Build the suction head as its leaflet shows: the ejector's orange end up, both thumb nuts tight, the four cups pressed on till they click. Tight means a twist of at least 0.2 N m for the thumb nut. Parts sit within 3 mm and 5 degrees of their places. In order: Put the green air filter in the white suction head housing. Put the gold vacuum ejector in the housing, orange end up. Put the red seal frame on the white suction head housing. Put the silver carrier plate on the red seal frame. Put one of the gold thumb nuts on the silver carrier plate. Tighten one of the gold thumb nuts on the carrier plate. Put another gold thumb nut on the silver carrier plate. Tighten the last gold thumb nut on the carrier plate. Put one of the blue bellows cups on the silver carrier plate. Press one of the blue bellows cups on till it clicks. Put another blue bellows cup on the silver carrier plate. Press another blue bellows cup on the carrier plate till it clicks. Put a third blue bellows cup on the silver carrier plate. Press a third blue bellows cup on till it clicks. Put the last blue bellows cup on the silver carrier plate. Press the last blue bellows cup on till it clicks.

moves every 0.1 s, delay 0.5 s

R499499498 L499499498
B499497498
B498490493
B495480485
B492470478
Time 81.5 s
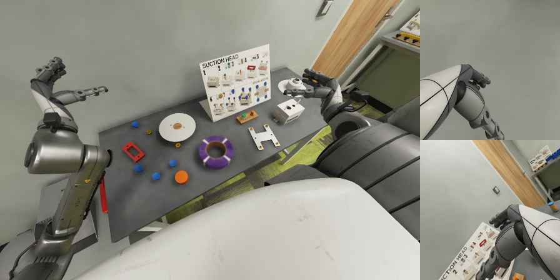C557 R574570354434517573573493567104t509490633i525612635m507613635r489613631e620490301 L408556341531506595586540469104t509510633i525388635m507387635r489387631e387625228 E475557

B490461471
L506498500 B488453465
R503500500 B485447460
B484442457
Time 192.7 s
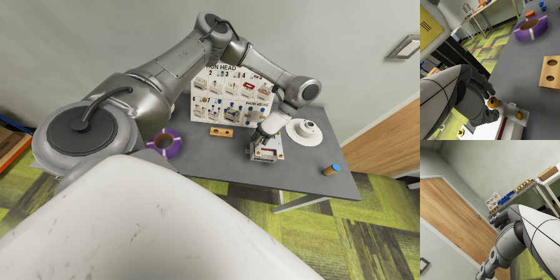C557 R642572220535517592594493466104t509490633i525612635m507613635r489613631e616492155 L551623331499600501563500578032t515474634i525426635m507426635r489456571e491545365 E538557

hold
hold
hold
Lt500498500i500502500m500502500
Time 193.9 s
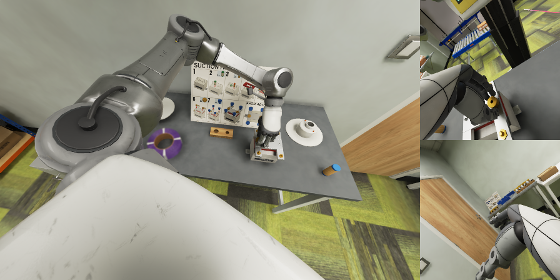C557 R642572220535517592594493466104t509490633i525612635m507613635r489613631e616492155 L551623331500600500508500600023t515469634i525430635m507430635r489456571e478546369 E538557

L499500500501548500500t501485496i499508498m499505497
L499499500501551500500t501486496i499508498m500506497r500500497
L498499500501551501500t501485495i498509497m500507496r500500497
L498499500501551501500t501483495i498510497m500508496r500500497
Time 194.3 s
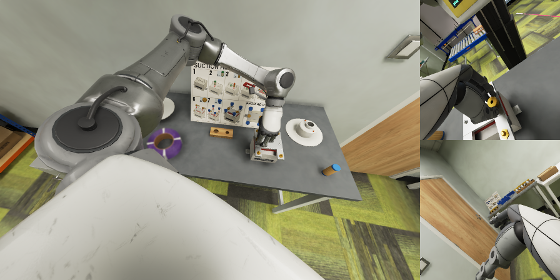C557 R642571220535517592594493466104t509490633i525612635m507613635r489613631e617492155 L551623331500600500524500597020t515469634i526432636m507434636r489456571e484546367 E538557

L499499500501551500500t501482494m500509496r500500497
L499499500501552500500t501482495m500508497r500499497
L498499500501551500500t501483495r500499497
L499499501501551500500t501483495r500499497e513478490
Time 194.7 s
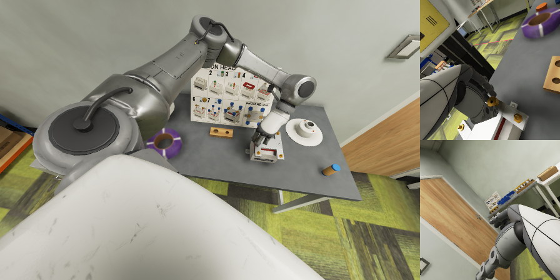C557 R642572220535517592594493466104t509490633i525612635m507613635r489613631e616492155 L551623331501600499582500557017t516466634i526433635m507434635r489456568e499544361 E538557

L499499501501551500500t501482494r500499497
L499499501501551500500t501482494
L499499501500551500500t501482494r500499498
L499499501500551500500t501482494r500499499
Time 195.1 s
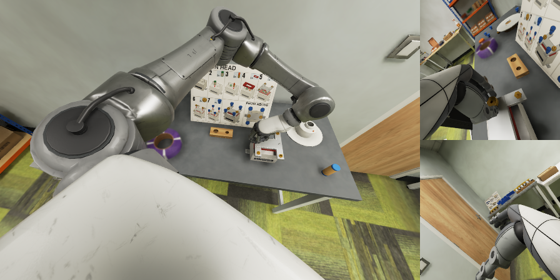C557 R642572220535517592594493466104t509490633i525612635m507613635r489613631e616492155 L551623331500600499600500494016t516466634i526433635m507434635r489456565e507539357 E538557

L500499500500551500500t501482494
L500499500500550500500t501481494e484477504
L499499500500550499500t501481494
L499499500500551499500t501481494
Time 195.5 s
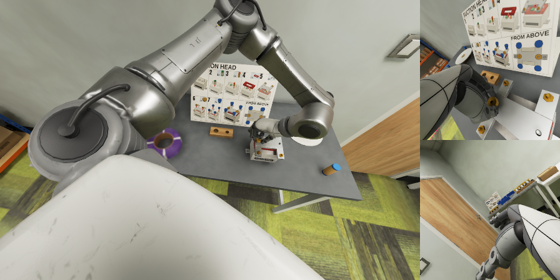C557 R642571221535517592594493466104t509490633i525612635m507613635r489613631e616491156 L551623332500600500567500426016t516467634i526434635m507434635r489455561e510529355 E538557

L500499500500551499500t501481494e466480510
L499499500499551500500t501481494
L500499500499551500500t501481494
L499499500499551499500t500481494e470480502
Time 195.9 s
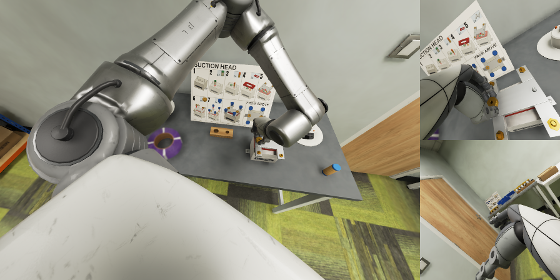C557 R642571221535517592594493466104t509490633i525612635m507613635r489613631e616491155 L551623332499600500497500400016t516467634i526434635m506435635r489454560e505520356 E538557

L499499500499551499500t500481494e476482500
L499499499499551500500t500481494e491482495
L500499500499547499500t500481494
L499499500498529499500t500481494
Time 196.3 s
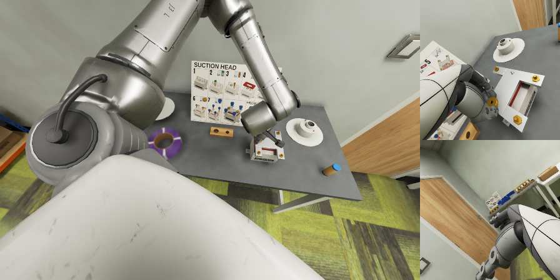C557 R642571221535517592594493466104t509490633i525612635m507613635r489613631e616491155 L551623332499600500428500431016t516467634i526434635m507435635r489454560e492511359 E538557

Lt500481494
Lt500482494
Lt500481494
Lt500486496i499507498m500505498
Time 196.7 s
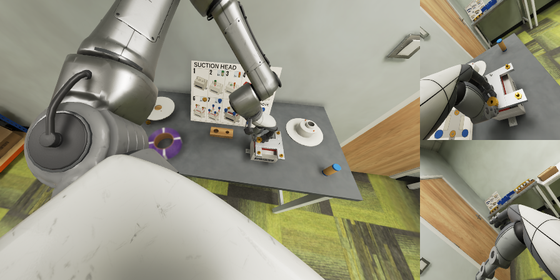C557 R642571220535517592594493466104t509490633i525612635m507613635r489613631e617491155 L551623331499600501401499510016t516467634i526434635m507435635r489454560e485500357 E538557

L499499499500499500500t500495499i499502499m500502499
L499499499500498500500t500501500i499500500m500499500
L499499499500498500500i500499500
L499499500500496500500t500501500i500499500m500499500
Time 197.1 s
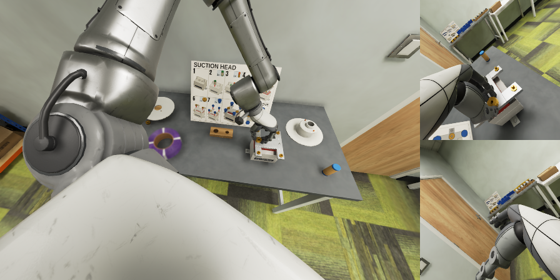C557 R642571220535517592594493466104t509490633i525612635m507613635r489613631e616491155 L551623331500600500404500527016t516467634i526434635m507435635r489454560e486499356 E538557

L499500500500484500500i500499500m500499500
L499500499500469500500t500502500i500497500m500497500e477527519
L498499500500458500500t499505500i500493500m500493500r500501503e478537521
L498499500500452499500t499505499i500494500r500501506e493538516
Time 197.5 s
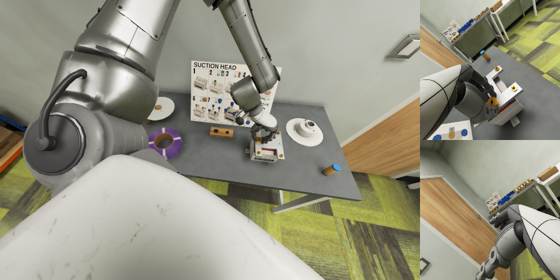C557 R642571220535517592594493466104t509490633i525612635m507613635r489613631e616491155 L551623331500600500403500525018t515468634i526433635m507434635r489454560e486499356 E538557

L498499500500449499500t499503500m500495500r500501506
L500499499501448500500t500499500r500501506
L500500499501449500500r500501505e542523493
L499500499501449500500r500501504
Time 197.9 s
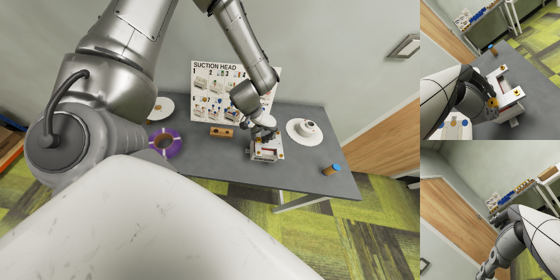C557 R642571220535517592594493466104t509490633i525612635m507613635r489613631e616491155 L551623331499600500400499493024t515471634i526431636m507431635r489454560e479508362 E538557

L499500499501449501500r500501503
L498500500501449501500
L498500500501448501500
L499500499500448501500
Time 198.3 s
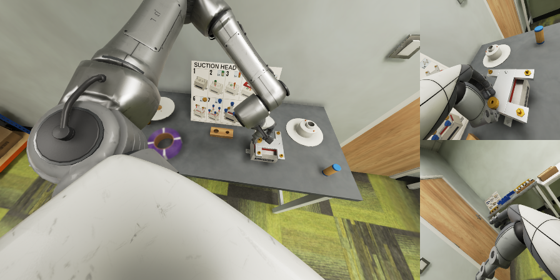C557 R642571220535517592594493466104t509490633i525612635m507613635r489613631e616491155 L552622331500600499432499427033t514474634i526425636m507425635r489455568e488520363 E538557

L499500499500449501500e524511488
L499500500500449501500e522499487
L500499500501449501500e515501491
L499499500500449500500
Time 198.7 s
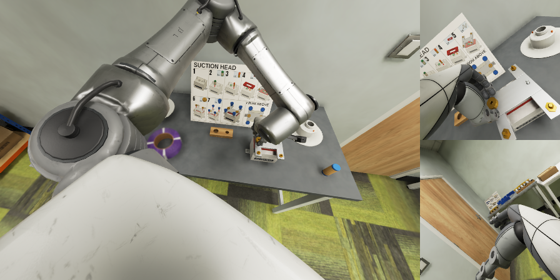C557 R642571220535517592594493466104t509490633i525612635m507613635r489613631e616491155 L551623332501600499501499400032t515473634i526425636m507425635r489457571e502530359 E538557

L499500500500448500500
L498500501500448500500
L498500500499449500500
L499500500499449500500e483516511
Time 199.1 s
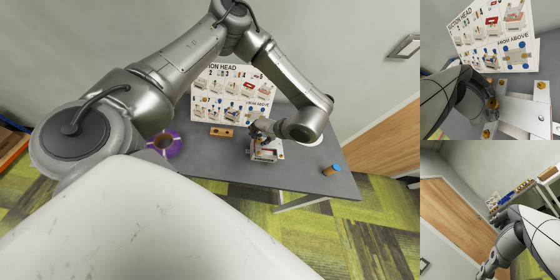C557 R642571220535517592594493466104t509490633i525612635m507613635r489613631e616491155 L551623331500600499563499423032t515473634i526425636m507425635r489457571e508532356 E538557

L499500500500449500500
L499500500500449500500
L498500500499448499500
L498500501499448499500e458517515
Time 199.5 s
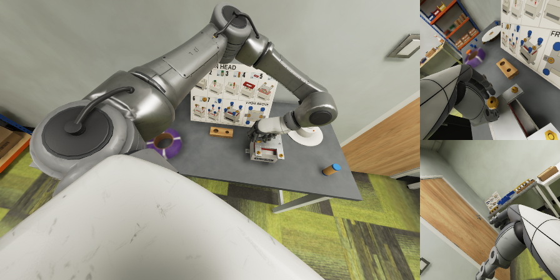C557 R642571221535517592594493466104t509490633i525612635m507613635r489613631e616491155 L551622331500600500599500488032t515473634i526425636m507425635r489457571e507539357 E538557

L498500501499448499500
L499499501500452499500
L499499500499470499500
L499499500499489499500
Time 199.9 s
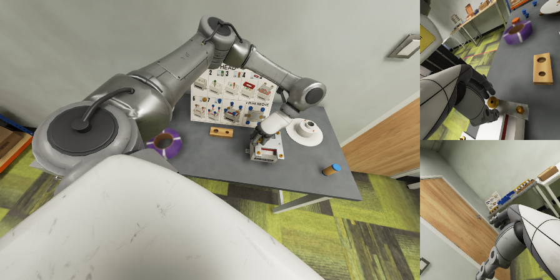C557 R642571220535517592594493466104t509490633i525612635m507613635r489613631e616491155 L551623331499600500574500567032t515473634i526425636m507425635r489457571e494546364 E538557

hold
hold
hold
hold
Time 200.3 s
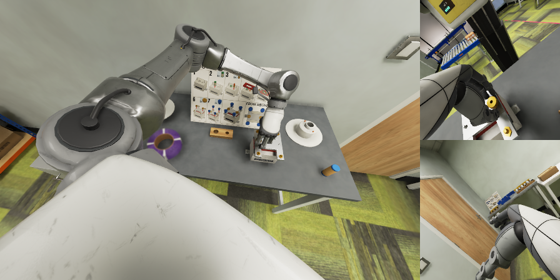C557 R642572220535517592594493466104t509490633i525612635m507613635r489613631e617493154 L551624331499600501513500599032t515473634i526425636m507425635r489457571e478551368 E538557

Lt501497500i500504500m500503500
L498499499500501500500t501495500i500506500m500504500
L499499499500502500500m500504500
Lt501496500i500506500m500504500
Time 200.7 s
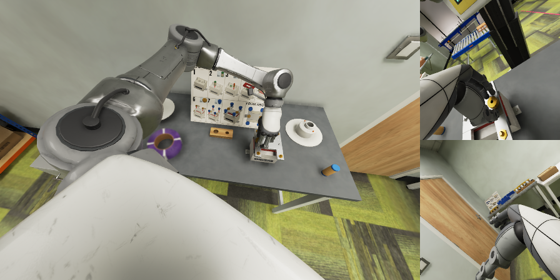C557 R642572220535517592594493466104t509490633i525612635m507613635r489613631e617492154 L551624331500600500508500600032t515473634i526425636m507425635r489457571e477551369 E538557

L499500500500502500500t501496500i500506500m500504500
L498500500500504500500t500501500i500501500m500504500
L498499500500515499500m500505500
L499499500500529499500m500505500
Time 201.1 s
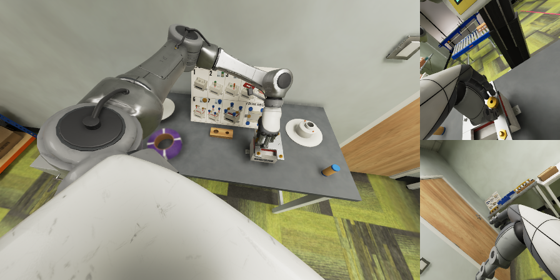C557 R642572220535517592594493466104t509490633i525612635m507613635r489613631e617492154 L551624331500600500509500600026t515471634i526429636m507428635r489457571e477551369 E538557

L499500500501541500500t501494499i499506499m500501499
L499500500501548500500t501487497i499510498m500504498r500500497
L498500500501550500500t502483496i498511497m500505497
L498499500501551501500t501483495i498511496m500507497r500500497
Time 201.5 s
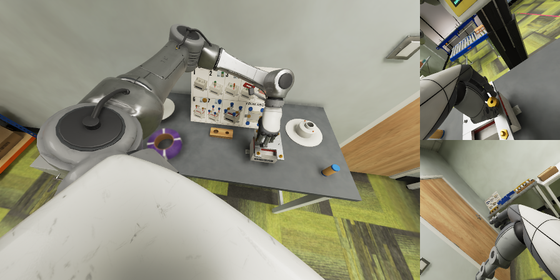C557 R642572220535517592594493466104t509490633i525612635m507613635r489613631e617493154 L551624331500600499516501599020t515469634i526432636m506433635r489457571e480551368 E538557

L498499500501551501500t501482494i498512496m500508496r500500497
L499500500501551500500t501481494r500500497e529479486
L499499500501551500500t501481494r500500497e528468484
L498499500501551500500t501482494r500500497
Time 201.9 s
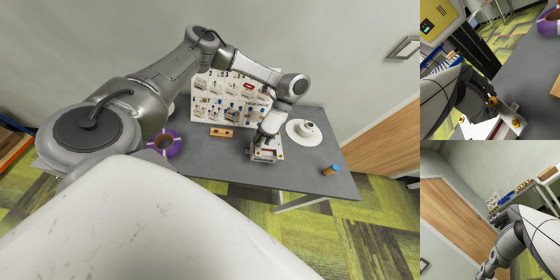C557 R642572220535517592594493466104t509490633i525612635m507613635r489613631e616493154 L551624331501600499564500577018t516467634i526433636m506434635r489457571e491550365 E538557

L498499501501551500500t501481494r500499497
L499499501501551500500t501481494m500507497r500499497
L499499501501550500500t501481494
L499499501500550499500t501481494r500499498e499477497
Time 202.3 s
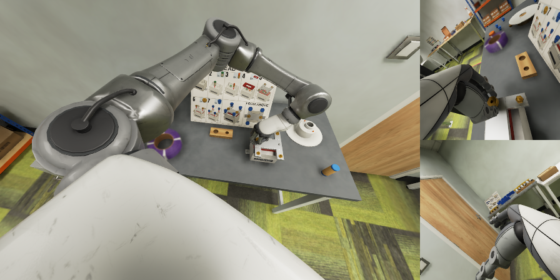C557 R642572220535517592594493466104t509490633i525612635m507613635r489613631e616492154 L551624331500600499600500502016t516466634i527434636m506434634r489457566e507540357 E538557

L499499501500551499500t501481493
L499499500500551500500t501481493r500499499e485483506
L499499500500550500500t501481493r500498499
L499499501500550499500t501481494
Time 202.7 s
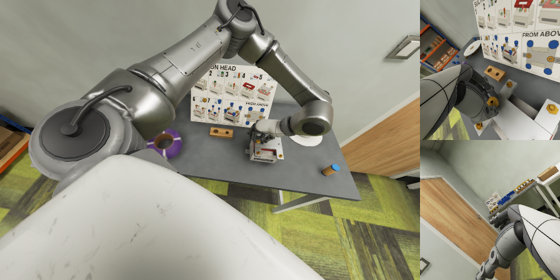C557 R642572221535517592594493466104t509490633i525612635m507613635r489613631e617492155 L551624331500600500573500432016t516466634i527434636m506434634r489456562e510530355 E538557

L499499500500551499500t501481494m500506498
L499499500500551499500t501480494
L499499500500550499500t501480494e463480509
L499499500500550500500t501480494
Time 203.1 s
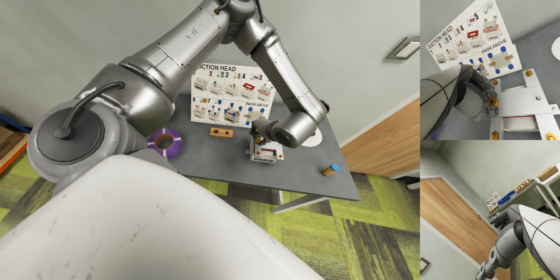C557 R642572221535517592594493466104t509490633i525612635m507613635r489613631e617493154 L551624332500600500515500401016t516467634i527434636m506435634r489455561e507524356 E538557

L499499500499551500500t501480494
L499499500499551500500t501480494i497511496e475482501
L499500499499551500500t501480494e491483496
L499499499498547499500t501481494
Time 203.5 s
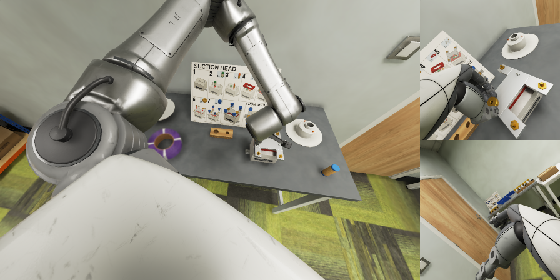C557 R642572221535517592594493466104t509490633i525612635m507613635r489613631e617493154 L551624332500600500435500424016t516467634i527435636m506435634r489453560e491514361 E538557

L499499500498529499500t501481494
Lt501481494
Lt501484495i498511496m500505498
Lt501482494m500506498
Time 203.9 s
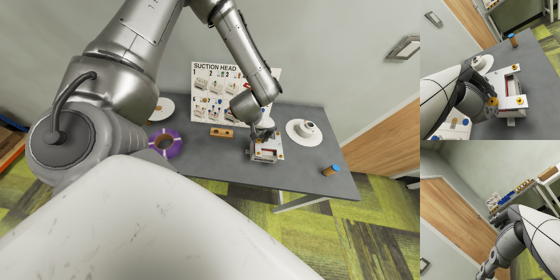C557 R642572220535517592594493466104t509490633i525612635m507613635r489613631e617493154 L551624331499600501400499491016t516466634i526434636m506435635r489453560e482505360 E538557

Lt501485496i498509497m500505498
Lt500495499i499503499m500502499
L499499499500498500500t500501500i499500500m500500499
Li500499500m500499500
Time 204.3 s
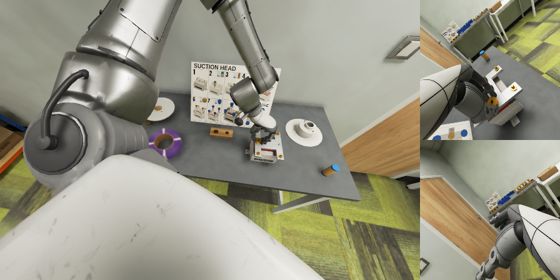C557 R642572220535517592594494466104t509490633i525612635m507613635r489613631e616493154 L551624331500600500404500527016t516467634i526434636m506435635r489453560e486500356 E538557

L499499500500496500500t500501500m500499500
L499499499500483499500i500499500m500499500
L499500499500469499500t500502500i500497500m500497500e470533522
L497500501500458500500t499505499i500492499m500493500r500502503
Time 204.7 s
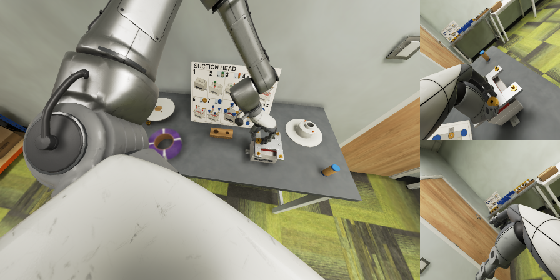C557 R642572220535517592594493466104t509490633i525612635m507613635r489613631e617493154 L551624331500600500404500526017t516467634i526434636m506434635r489453560e486500356 E538557

L498499500500452500500t499506499r500503507e493541515
L499499500501449500500t499503500i500496500r500503507
L500499499501449499500t500500501r500502507e532529499
L500499498501449500500t500498500
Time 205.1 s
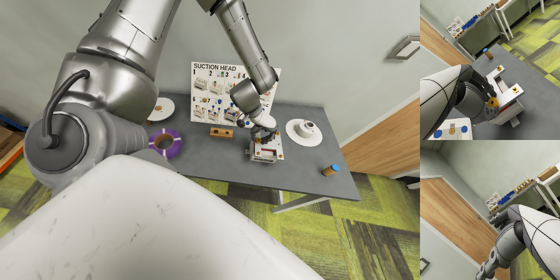C557 R642572220535517592594494466104t509490633i525612635m507613635r489613631e616493154 L551624331500600500401500514021t515470635i526432636m506433635r489453560e482504359 E538557

L500499499501449500500m501499501r500500503
L499500499501449501500t500499500
L498500500501449501500r500500501
L498500499501449501500e531523489
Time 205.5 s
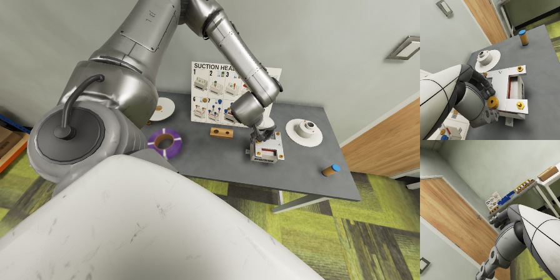C557 R642572220535517592594493466104t509490633i525612635m507613635r489613631e617492154 L551624331500600499419499441033t514475634i526425635m506426635r489456567e482522365 E538557

L499500499500449501500e530511486
L499501499500449501500e531498483
L499500500501449501500e525493485
L499499500501449500500e515500491
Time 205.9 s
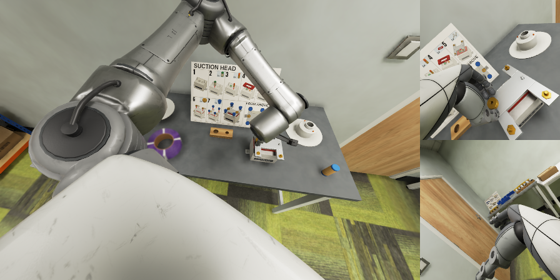C557 R642572220535517592594493466104t509490633i525612635m507613635r489613631e617492154 L551624332501600499473499404032t515473634i526425636m507425636r489457570e494529363 E538557

L499499500500448500500
L499499501499449500500
L499500501499449500500
L499500501499449500500
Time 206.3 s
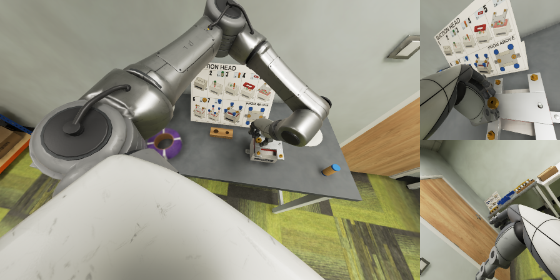C557 R642572220535517592594493466104t509490633i525612635m507613635r489613631e617493154 L551624331501600500555499416032t515473634i526425636m507425636r489457571e509534356 E538557

L499500500499449500500
L499500500500449500500e478514511
L499500500500448499500
L499500500500448499500
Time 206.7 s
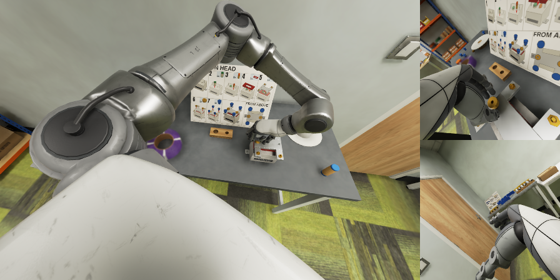C557 R642572221535517592594493466104t509490633i525612635m507613635r489613631e617493154 L551624331501600500597500477032t515473634i526425636m507425636r489457571e507540357 E538557

L498500501499449499500e458518515
L498499501499449499500
L498500501499452499500
L499499500499470499500
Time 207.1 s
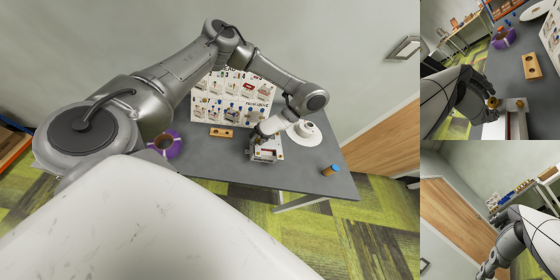C557 R642573220535517592594493466104t509490633i525612635m507613635r489613631e617494153 L551625331500600501586500551032t515473634i526425636m507425636r489457571e498547362 E538557

L499499499499489499500
hold
hold
hold
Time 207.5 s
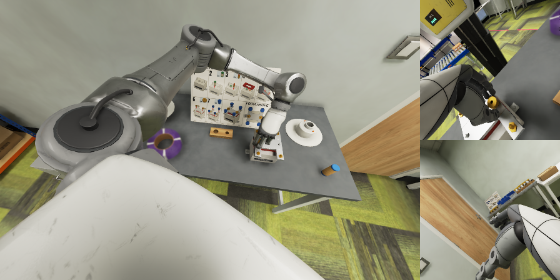C557 R642572220535517592594493466104t509490633i525612635m507613635r489613631e617492154 L551624331500600501537499593032t515473634i526425636m507425636r489457571e484551367 E538557

hold
Lt501496500i500504500m500504500
L499499500500501500500t501494500i500506500m500506500
Li500506500m500506500
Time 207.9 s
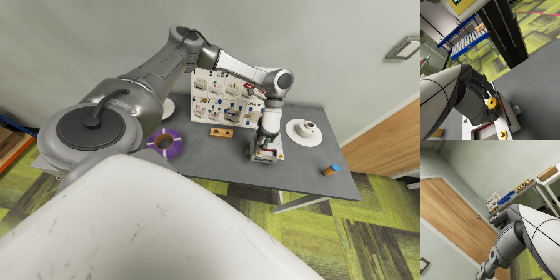C557 R642572220535517592594493466104t509490633i525612635m507613635r489613631e617493154 L551624331500600500510500599032t515473634i526425636m507425636r489457571e477552369 E538557

L499500500500502500500t501495500i500506500m500506500
Lt500500499i500506500m500506500
L498499499500504499500t500499500i499502500m500501500
L498499500500516499500t501492498i499504498m499504498r500500499
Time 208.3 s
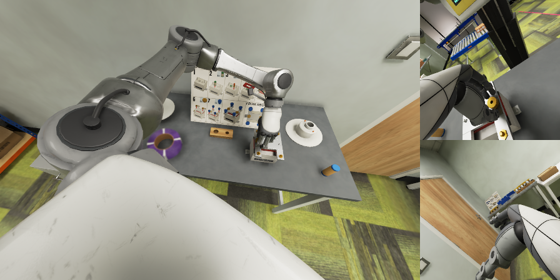C557 R642572220535517592594493466104t509490633i525612635m507613635r489613631e617492154 L551624331500600500511500599031t515473634i526426636m507426636r489457571e477552368 E538557

L498500500501529500500t502483495i498507497m499506496r500500497
L499500500501540500500t501485496
L499499499501547500500t501485496m500507497r500500497
L498499499501550501500t501484495i499508498m500508497r500500497
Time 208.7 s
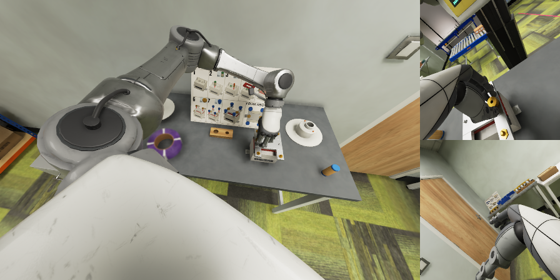C557 R642572220535517592594493466104t509490633i525612635m507613635r489613631e617493154 L551624331500600500513500599020t515468634i527433636m507433636r489457571e478552368 E538557

L498499500501551501500t501482494i499509497r500500497
L498499500501552501500t501481494m500509496r500500497e533485485
L498499500501552500500t501481494i498509497r500499497e528478487
L498499500501551500500t501481493r500499497e525469486
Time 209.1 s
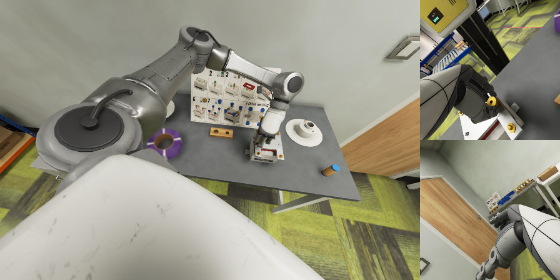C557 R642572220535517592594493466104t509490633i525612635m507613635r489613631e617492154 L551624331501600500550500587017t516466634i526433635m506433635r489457569e487551366 E538557

L497499500501550500500t501481494
L498499500501550500500t501481494r500499498
L498499501501551500500t501481494m500508497e510477491
L498499501501550500500t501481494r500499499
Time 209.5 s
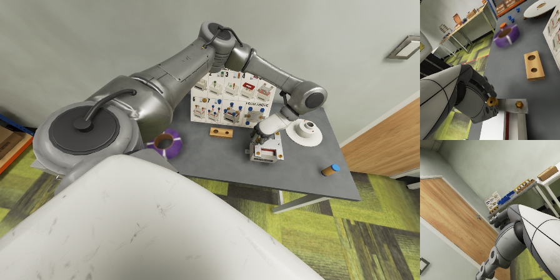C557 R642572220535517592594493466104t509490633i525612635m507613635r489613631e616492154 L551624331501600499598499519016t516466634i526434635m506434635r489457565e504544359 E538557

L498498501501550500500t501481494i499507498r499498499
L498499501501550500500t501480494
L498499501501550500500t501480494e485485506
L499499501500550500500t500480494
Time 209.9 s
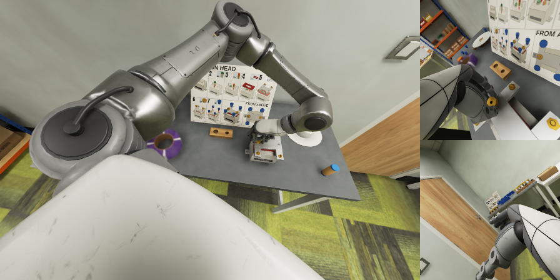C557 R642573221535517592594494466104t509490633i525612635m507613635r489613631e616493154 L551625332501600499589499454016t516466634i526434635m506434635r489456562e509535356 E538557

L499499502500550500500t500480493
L499499501500550499500t500480493
L499499501500550499500t500480493m500507497
L499499501500551499500t500480494e463480509
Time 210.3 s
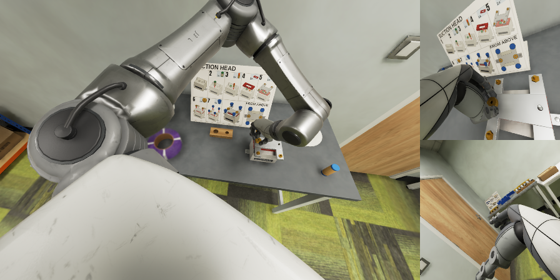C557 R642572221535517592594493466104t509490633i525612635m507613635r489613631e616492155 L551624332500600500524500403016t516467634i526435635m506434635r489453560e507524356 E538557

L499499501500551499500t500480494
L499499501499550499500t500480494
L499499501499550500500t500480493e477482500
L499499501499550500500t500480493i498508497e491481495
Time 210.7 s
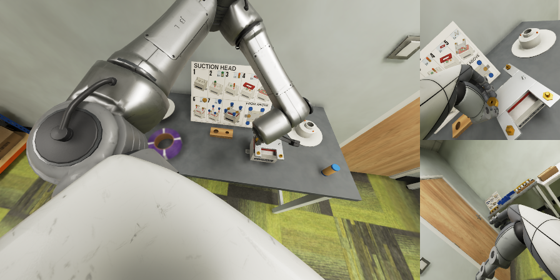C557 R642572221535517592594493466104t509490633i525612635m507613635r489613631e617492155 L551624332500600500450500413016t516467634i526435635m506434635r488453560e494516360 E538557

L500499501499547499500t500481494
L500498501499529499500t499481494
L500498501499510499500t499481494
Lt499481494
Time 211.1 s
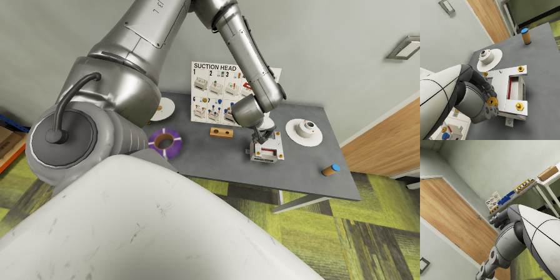C557 R642572221535517592594493466104t509490633i525612635m507613635r489613631e617492154 L551624331500600501404500472016t516466634i526434635m506434635r488453560e483507361 E538557

Lt499481494
L500499501499498500500t499486496i498507498m500506498
Lt500496499i499503499m500502499
L501499500499497500500t500501500i500501500m500500499
